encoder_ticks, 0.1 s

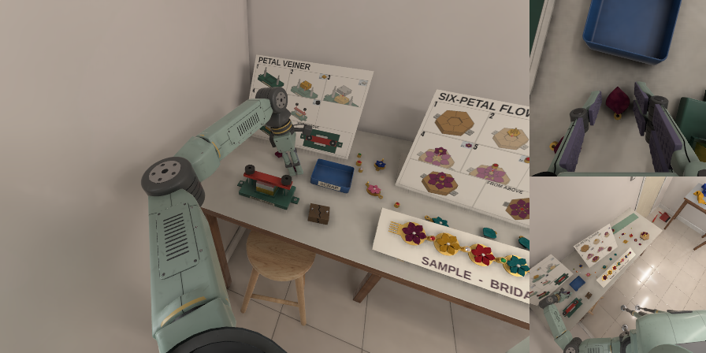R joints -7 85 83 68 79 85 61, 747 -365 25, -19 -31 -93, -86 52 0, 43. Torso joints 615. Base. Camera 231 -32 568, 66 -28 -70, -39 -92 0
1974,3017,2989,2819,2945,3009,2738,43,615,0,0,2048

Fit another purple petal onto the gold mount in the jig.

1974,3017,2989,2819,2945,3010,2739,30,615,0,0,2048
